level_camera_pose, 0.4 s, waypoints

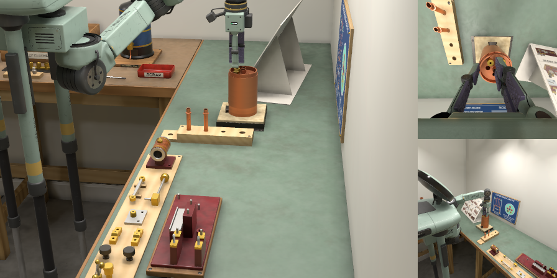R 73 583 1763, 1 100 1, 14 -1 99, 32. Camera 783, 0 43 90, 100 1 0
R518646691501600501514499599032

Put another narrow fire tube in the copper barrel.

R501653666500600501514499599032
